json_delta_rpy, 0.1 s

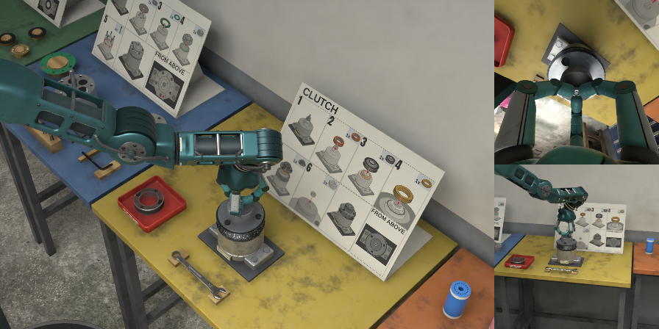R 570 44 972, 1 0 -100, 65 -76 0, 8, tips 0 -12 135, 11 6 136, -11 6 136. Camera 442 -976 2177, 10 69 -72, 99 -14 0

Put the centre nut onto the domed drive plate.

{"arm": {"position": {"x": -0.1, "y": -1.0, "z": 0.0}, "rotation": {"roll": 0.0, "pitch": 0.0, "yaw": -11.5}, "grip": 0.00}}
